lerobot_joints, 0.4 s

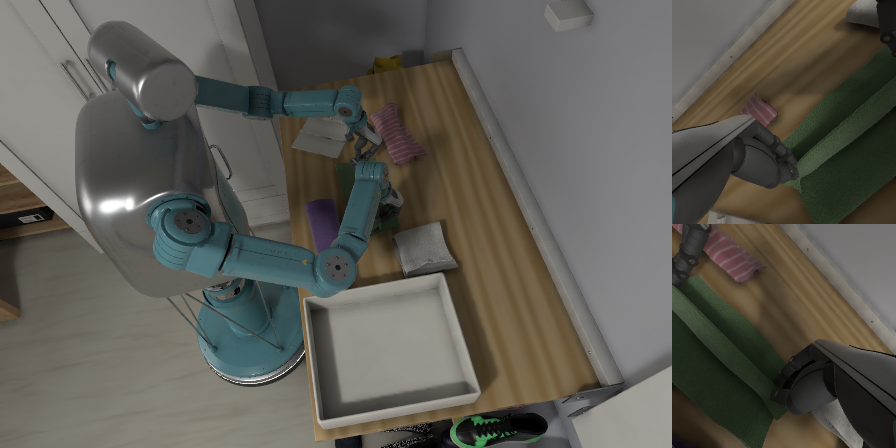R joints 63 23 -70 84 48 -83 59, 508 -97 828, -39 6 -92, 92 -4 -40, 1, tips 16 40 123, 22 56 124, 5 57 124. L joints 51 14 -42 76 30 -91 30, 536 125 828, -39 4 -92, -91 9 40, 0, tips 16 -38 125, 22 -53 126, 4 -53 126. Torso joints 309. Base. Camera 270 -777 1915, 9 54 -84, 94 -32 -11
{"right_j1.pos": 63.0, "right_j2.pos": 23.1, "right_j3.pos": -69.8, "right_j4.pos": 84.5, "right_j5.pos": 48.0, "right_j6.pos": -82.7, "right_j7.pos": 59.2, "right_grip.pos": 1, "right_thumb_x.pos": 16.3, "right_thumb_y.pos": 40.3, "right_thumb_z.pos": 123.1, "right_index_x.pos": 21.6, "right_index_y.pos": 56.3, "right_index_z.pos": 124.4, "right_middle_x.pos": 4.6, "right_middle_y.pos": 56.6, "right_middle_z.pos": 124.4, "left_j1.pos": 51.1, "left_j2.pos": 13.6, "left_j3.pos": -42.3, "left_j4.pos": 76.4, "left_j5.pos": 30.3, "left_j6.pos": -91.2, "left_j7.pos": 29.7, "left_grip.pos": 0, "left_thumb_x.pos": 15.7, "left_thumb_y.pos": -38.1, "left_thumb_z.pos": 125.0, "left_index_x.pos": 21.9, "left_index_y.pos": -53.2, "left_index_z.pos": 126.3, "left_middle_x.pos": 4.1, "left_middle_y.pos": -53.5, "left_middle_z.pos": 126.4, "t1.pos": 308.6, "forward.pos": 0.0, "left.pos": 0.0, "turn_left.pos": 0.0}

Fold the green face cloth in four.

{"right_j1.pos": 63.1, "right_j2.pos": 22.8, "right_j3.pos": -69.6, "right_j4.pos": 83.8, "right_j5.pos": 48.4, "right_j6.pos": -82.8, "right_j7.pos": 58.7, "right_grip.pos": 0, "right_thumb_x.pos": 18.1, "right_thumb_y.pos": 59.5, "right_thumb_z.pos": 114.9, "right_index_x.pos": 20.2, "right_index_y.pos": 43.5, "right_index_z.pos": 119.3, "right_middle_x.pos": 4.7, "right_middle_y.pos": 50.4, "right_middle_z.pos": 121.5, "left_j1.pos": 51.7, "left_j2.pos": 13.1, "left_j3.pos": -42.4, "left_j4.pos": 74.9, "left_j5.pos": 30.4, "left_j6.pos": -91.0, "left_j7.pos": 29.3, "left_grip.pos": 0, "left_thumb_x.pos": 18.4, "left_thumb_y.pos": -64.6, "left_thumb_z.pos": 113.9, "left_index_x.pos": 19.4, "left_index_y.pos": -35.2, "left_index_z.pos": 118.4, "left_middle_x.pos": 4.7, "left_middle_y.pos": -43.1, "left_middle_z.pos": 121.2, "t1.pos": 308.6, "forward.pos": 0.0, "left.pos": 0.0, "turn_left.pos": 0.0}
